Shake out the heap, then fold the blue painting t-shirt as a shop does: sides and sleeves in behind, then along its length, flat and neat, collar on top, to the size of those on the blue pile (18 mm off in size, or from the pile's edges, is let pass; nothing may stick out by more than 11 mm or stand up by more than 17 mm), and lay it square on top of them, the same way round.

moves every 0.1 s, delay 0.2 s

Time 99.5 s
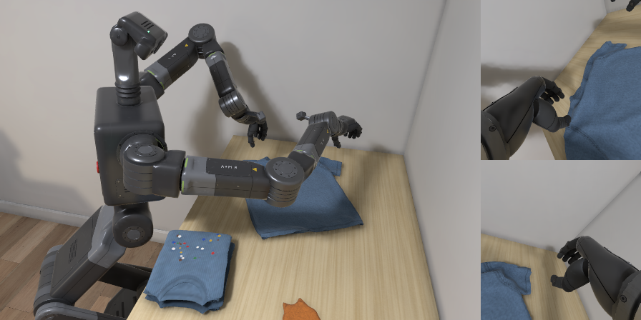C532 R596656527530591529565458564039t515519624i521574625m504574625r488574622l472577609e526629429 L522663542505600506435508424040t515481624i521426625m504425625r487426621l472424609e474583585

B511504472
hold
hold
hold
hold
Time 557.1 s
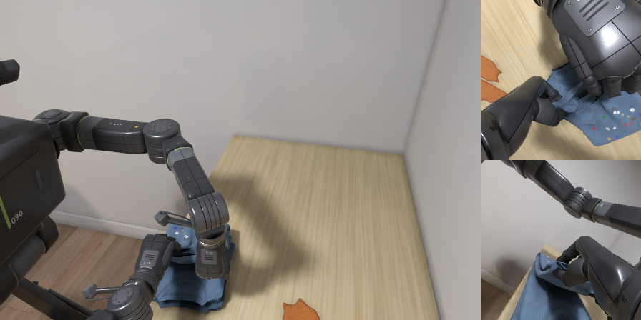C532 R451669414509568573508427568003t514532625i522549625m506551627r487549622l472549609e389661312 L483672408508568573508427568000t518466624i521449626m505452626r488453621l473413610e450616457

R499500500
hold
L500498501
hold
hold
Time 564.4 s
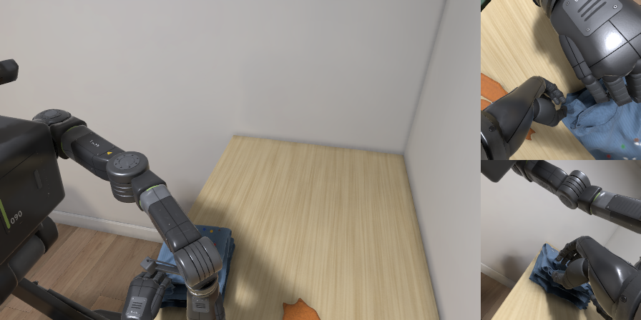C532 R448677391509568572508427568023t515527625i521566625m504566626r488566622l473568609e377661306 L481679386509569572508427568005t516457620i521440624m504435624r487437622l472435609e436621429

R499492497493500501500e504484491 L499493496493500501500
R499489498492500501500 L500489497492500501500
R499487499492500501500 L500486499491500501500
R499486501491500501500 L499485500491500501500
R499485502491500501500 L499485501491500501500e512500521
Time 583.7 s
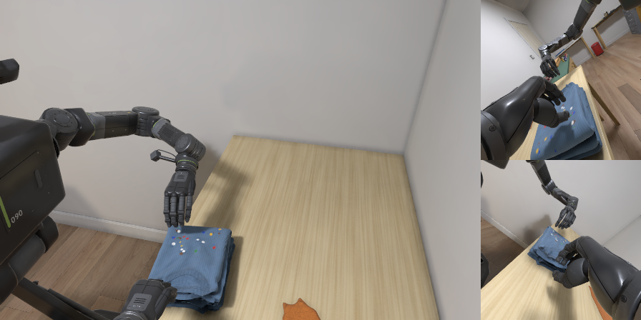C532 R455666372504591541511459591019t515530624i521564625m504564625r487564622l473566609e383641298 L455666439495588453510547588019t515471625i521436625m504436625r487436622l472434609e416641543

hold
hold
L499499499
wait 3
Lt504498500i500496501m500499500
Lt528485496i501474501m500487504r500494501l500499500
Lt546468484i504445491m500455503r498473503l497490501
Lt544452468i504439480m500428488r497445494l491470496
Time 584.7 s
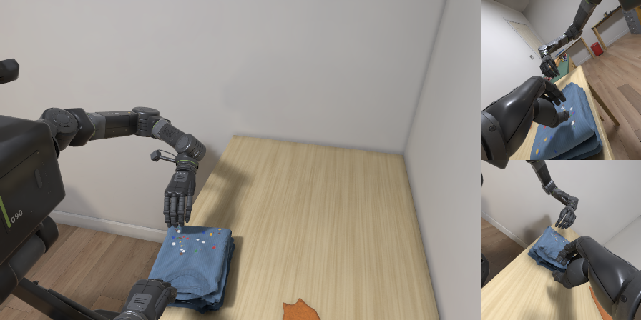C532 R455666372504591541511459591019t515530624i521564625m504564625r487564622l473566609e383641298 L455666439495588453510547588019t516470625i521435626m504436625r487436622l472434609e416642542

Lt518446458i504456477m501437479r496436480l488454483
Lt494456463i502477483m501465481r497450473l490459477
L499500500t489476480l497478485
Lt492491493i501494493m500490491l500492493
Lt495496498m500492492l501496496
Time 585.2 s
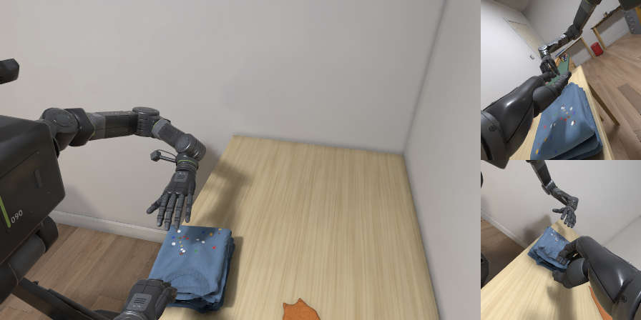C532 R455666372504591541511459591019t515530624i521564625m504564625r487564622l473566609e383641298 L455666439495588453510547588028t563402577i526362603m504355610r482360602l459383591e416642542

L499501500499500500500t496498500i500497496l501500499
L498505500t497500501l500497496
L498511500499500500500t501501501m500501500l500501500
L499516500498500500500t500500501m500501500l499497496
L499521499498500501500m500496495
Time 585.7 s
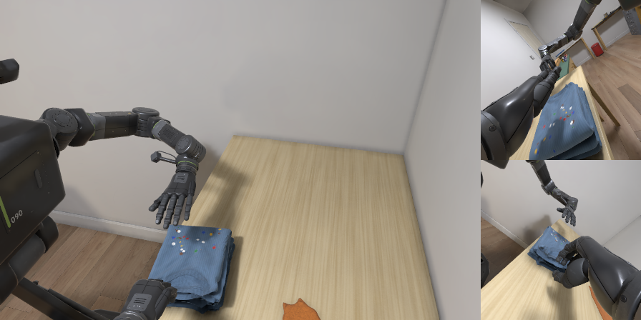C532 R455666372504591541511459591019t515530624i521564625m504564625r487564622l473566609e383641298 L455668439495588452510548587028t555396574i527357597m504350606r482355598l461380589e415643542

L499524499497500500500
L499526499497500500500t501500500
L498526499497500500500t500500499e496511497
L498525499498500500500t500500499m500501500
L499523499498500500500t497499500
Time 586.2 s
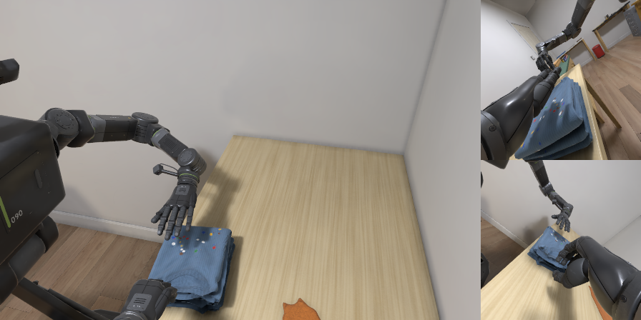C532 R455666372504591541511459591019t515530624i521564625m504564625r487564622l473566609e383641298 L455679439494586449510551585028t556396575i527357597m504349606r482355598l461379588e413648541

L499519499t498499500m500497495
L499514499498500500500t498499500
L499509500499500500500t501500500
hold
hold
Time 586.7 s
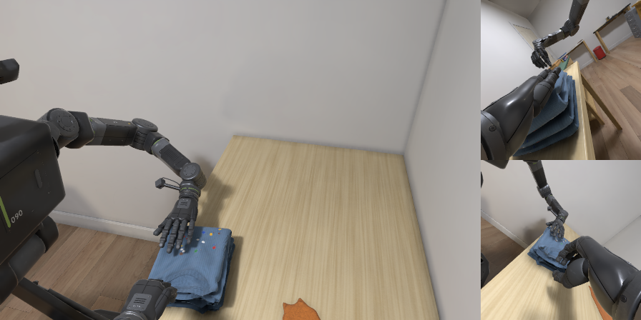C532 R455666372504591541511459591019t515530624i521564625m504564625r487564622l473566609e383641298 L455690438494584446509555583027t555396574i527357597m504351607r482355598l461379588e412653540

Lt501501500
hold
Lt499500500m500501500
L499502500t499500500m500497496
L499504500
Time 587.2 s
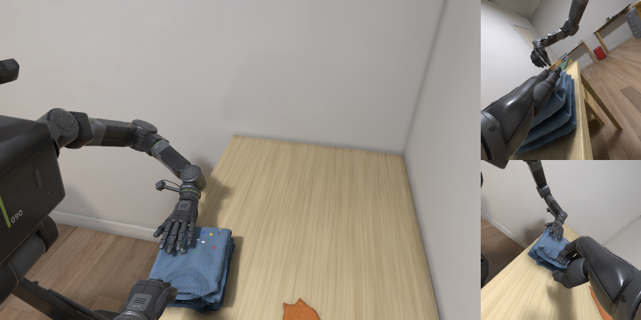C532 R454666372504591541511459591019t515530624i521564625m504564625r487564622l473566609e383641298 L455691438493584446510555583028t556397574i527357597m504350606r482355598l461379588e411654539

L499505500l500501501
L499505500l500498497
L499505500
L500505501
L500505501
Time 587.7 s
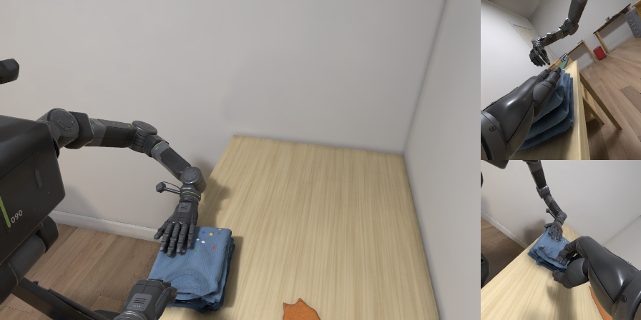C532 R455666372504591541511459591019t515530624i521564625m504564625r487564622l473566609e383641298 L455693438493584446510555583028t555396574i527357597m504350607r482355598l461380589e411655539

L499505500l499498497
L499505500
L499506500
L499506500
L499506500
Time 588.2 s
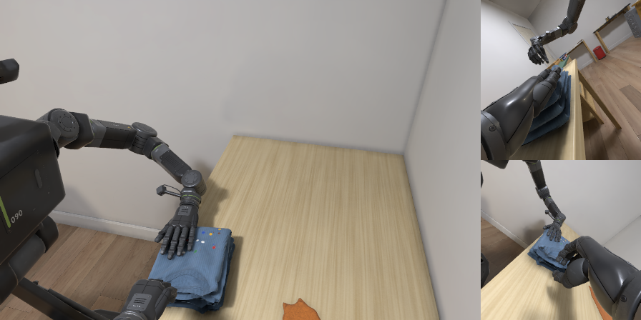C532 R454666372504591541511459591019t515530624i521564625m504564625r487564622l473566609e383641298 L455696438494584446510555583028t555396574i527357597m504350606r482355598l461380588e411657538

L499506500m500496495l499497496
L499506500m500500499
L500499500m500499498l499497495
Lm500499497l500500498
Lm500494491l500499498
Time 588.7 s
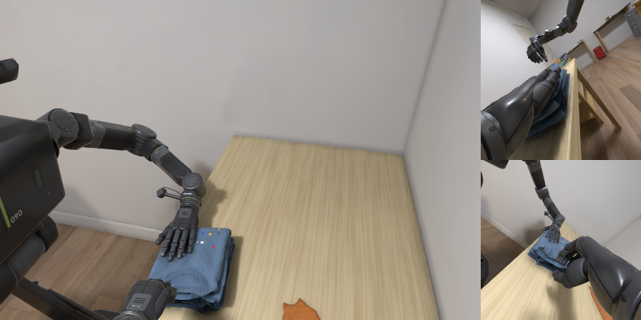C532 R454666372505591541511459591019t515530624i521564625m504564625r487564622l473566609e383641298 L455698438493583445509555583028t555396574i527356596m504350606r482355597l460379587e410658537

L499501500m500494490l500499497
Lm500495490l499496492
Lm500499497l499497492
Lm500502503l499499499
Lt498499500m500503506l500501503
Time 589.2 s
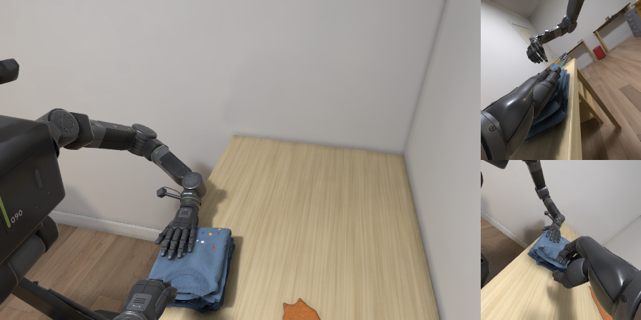C532 R454666372504591541511459591019t515530624i521564625m504564625r487564622l473566609e383641298 L455698438493584446510555583030t555396574i527356596m504345599r482355597l460378585e410658537

Lt497499500m500502504
Lt497499500m500500501l500501503
Ll500500501
Lt498499500
hold
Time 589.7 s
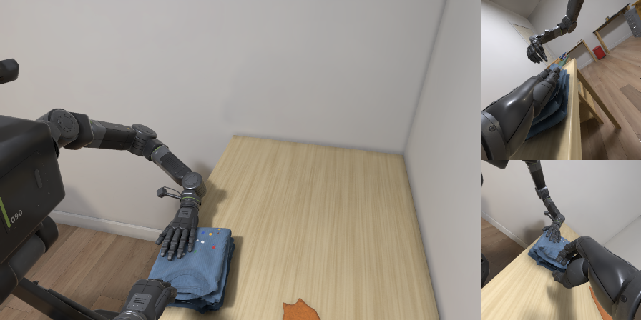C532 R454666372504591541511459591019t515530624i521564625m504564625r487564622l473566609e383641298 L455698438493584446510555583029t552395574i527356596m504347602r482355597l460376584e410657537

Lt499500500l500501500
hold
Ll500500499
Lt499500500l500497495
Ll500496494
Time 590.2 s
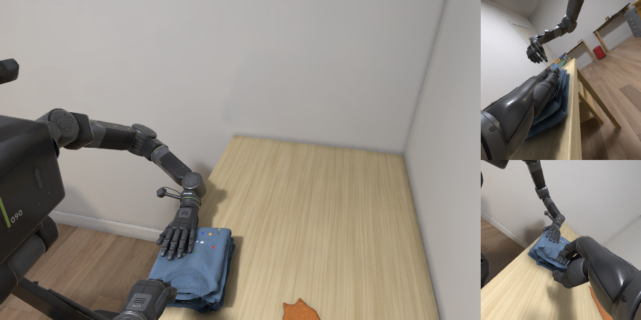C532 R454666372504591541511459591019t515530624i521564625m504564625r487564622l473566609e383641298 L455698438494584446510555583028t551395574i527356596m504346602r482355597l460380589e410658537

R499499501 Ll500496493
R498499506497500500500 Lt499499501l500499497
R498499511495500500500 Ll499499496
R497498519491500501500 Lt501501500l499498494
R496498524488500501500 Lt499500500l499497494
R494499529486500502500 Lt501501500l500499500
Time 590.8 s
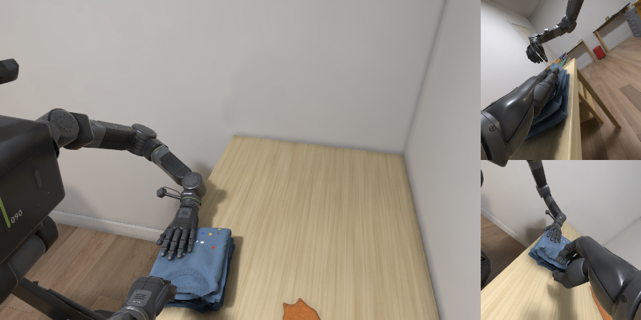C532 R454666374504593537511462592019t515530624i521564625m504564625r487564622l473566609e385640299 L455698438493584446510555583028t551394575i527356596m504346602r482355597l460377586e410658537

R493500531485500502500 Lt503501500l500499500
R493500532484500502500 Ll500501503
R493499531484500501500e530484517 Li500500501l500502503
R492501529484500501500e531483520 Lt500500499
R492502528484500502500
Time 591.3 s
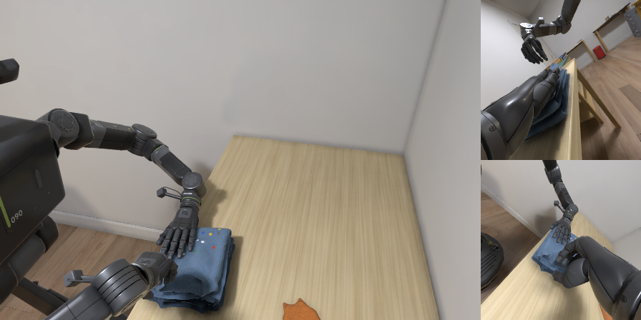C532 R451667387501599513511487598019t515530624i521564625m504564625r487564622l473566609e396635304 L455698438493584446510555583029t552395575i527356596m504346602r482355597l460375582e410658537

R493504525485500502500 Lt499500500
R493504522487500501500
R494503517490500501500
R495502511493500500500 Li501501500
R497501506496500500500 Li501501499
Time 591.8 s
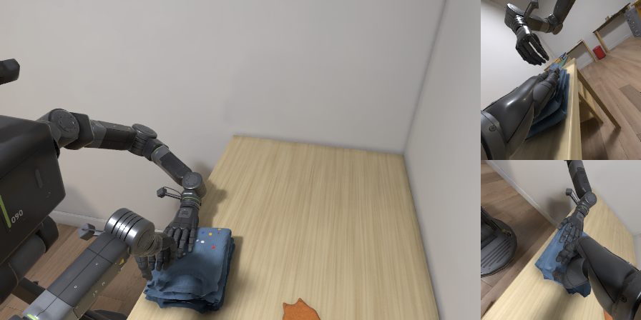C532 R448669399498599486512514598019t515530624i521564625m504564625r487564622l473566609e411628315 L455698438493584446510555583029t551395574i527356597m504346602r482355597l460377585e410658537

Li501500498
Li500501499
Li500500498
Li500500497
Li500496491
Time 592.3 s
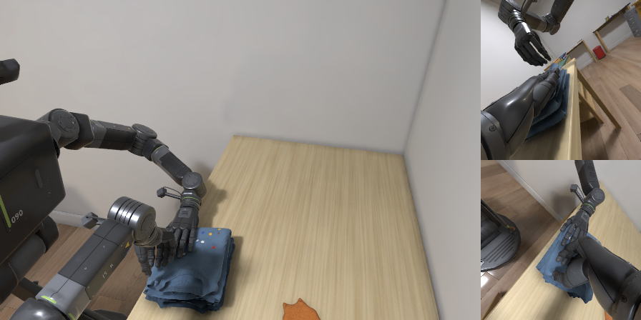C532 R447669402498598479511521597019t515530624i521564625m504564625r487564622l473566609e414627319 L455698438493584446510555583027t551395574i527359601m504346602r482355597l460377585e410658538

R499499499 Li500496491
Li500496495
R499499498 Lt500499499i500497498
Li500502505
hold
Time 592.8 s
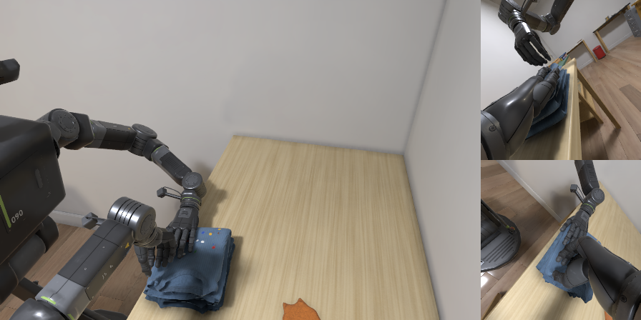C532 R447669402498598479511521597019t515530624i521564625m504564625r487564622l473566609e414627319 L455698438493584446510555583030t551395574i527353591m504346602r482355597l460377585e410658538

hold
R499499500 Li500501502
Lt500501501
hold
hold
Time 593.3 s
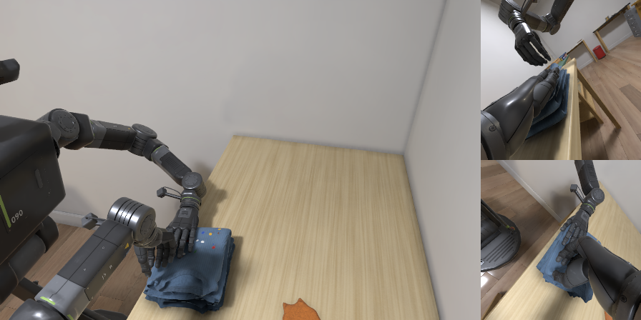C532 R447669402498598480511521597019t515530624i521564625m504564625r487564622l473566609e414627319 L455698438494584446510555583028t551395573i527356596m504346602r482355597l460377585e410658538

R500501499 Lt498499500
R501504498 Lt498499500
R503508498
R504509497 Lt501500500
R505510497
R505510496 Lt501501500
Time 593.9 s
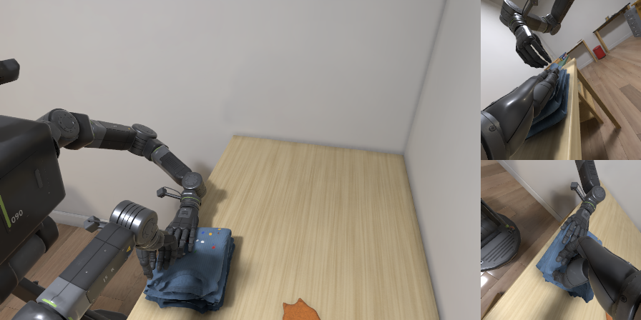C532 R448672401498598480511521597019t515530624i521564625m504564625r487564622l473566609e414628319 L455698438494584446510555583028t550394574i527356597m504346602r482355597l460377585e410658538

R503508496
R501506496
R499504495 Lt498499500
R498503493
R497502491
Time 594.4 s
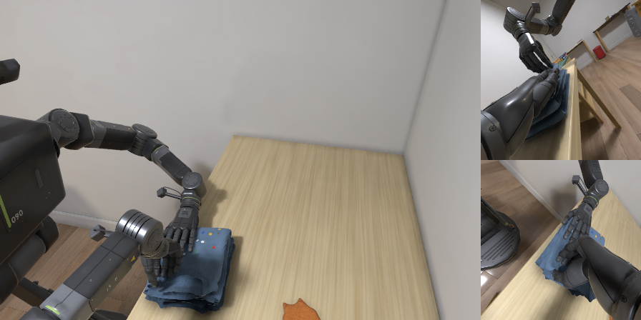C532 R450676399498598480511521597019t515530624i521564625m504564625r487564622l473566609e413631318 L455698438494584446510555583029t551395574i527356597m504346602r482355597l460377585e410658538

R497501490 Lt501500500
R497501490
R497500490 Lt501501500
R497500490
R497500490
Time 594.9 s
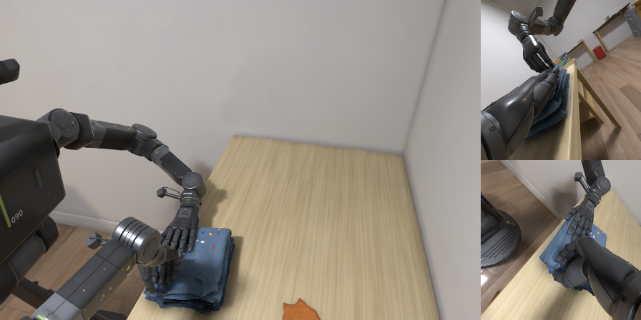C532 R449677395498598480511520597019t515530624i521564626m504564625r487564622l473566609e411631316 L455698438494584446510555583028t551395574i527356597m504346602r482355597l460377585e410658538

R498500489
R498500489
R498499489e495495494
R498498489499499500500
R498495488
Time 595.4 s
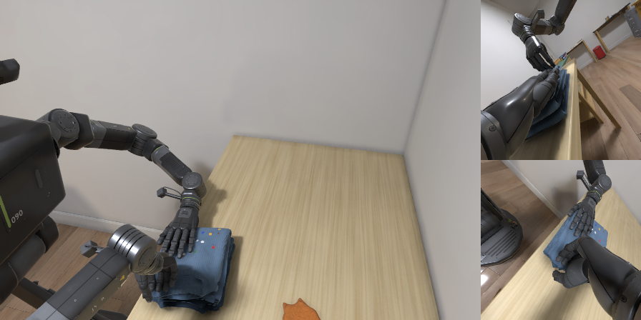C532 R449678390498598480511520597019t515530624i521564626m504564625r487564622l473566609e407631312 L455698438493584446510555583029t551395574i527356597m504346602r482355597l460377585e410658537

R498493488500500500500
R499491488503501500500
R500489489505500500500
R501488490506500499500
R501487492507500499500
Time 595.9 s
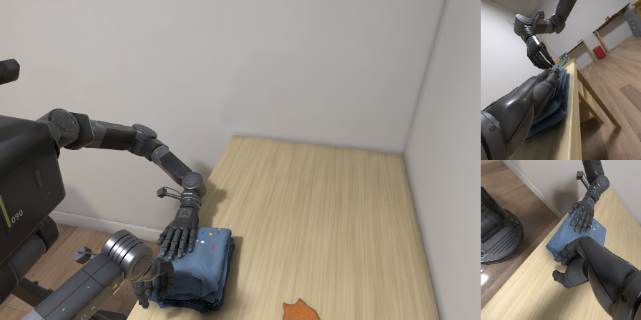C532 R448675385498598481511519598019t515530624i521564626m504564625r487564622l473566609e404629308 L455698438493584446510555583029t551395574i527356597m504346602r482355597l460377585e410658538

R500490494506500499500
R500492496504500499500
R499495498502500500500
hold
hold
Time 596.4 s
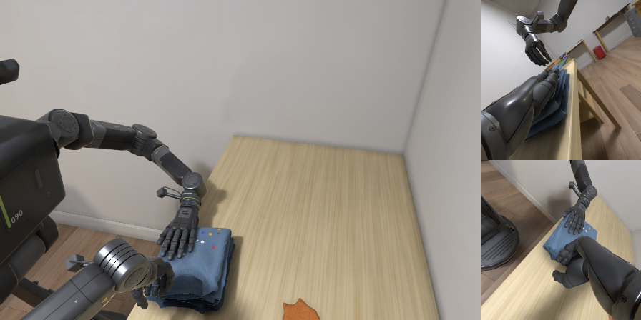C532 R449670382499600491511509599019t515530624i521564626m504564625r487564622l473566609e399629304 L455698438493584446510555583029t551395574i527356597m504346602r482355597l460377585e410658538

hold
L499500500
L499502500
L499503499
L499504499
Lt501500500
L499504500
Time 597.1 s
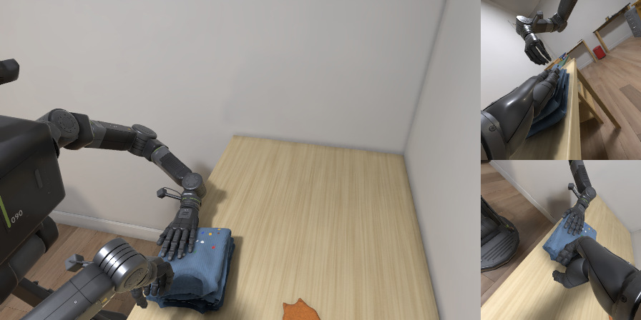C532 R449670382499600491511509599019t515530624i521564626m504564625r487564622l473566609e399629304 L455698438493584446510555583029t551395574i527356597m504346602r482355597l460377585e410658537

hold
L499505499
Li500501500
hold
hold
Li500500501
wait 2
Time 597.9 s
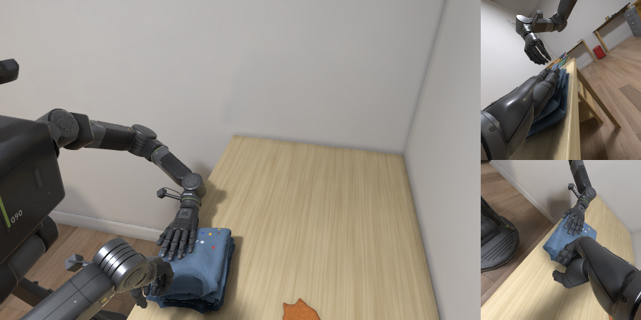C532 R449670382499600491511509599019t515530624i521564626m504564625r487564622l473566609e399629304 L455698438493584446509555583029t552395574i527357596m504346602r482355597l460377585e410658537

Li500501501l501500501
L500499500500500500500
hold
L499498499
L499493499l500501500
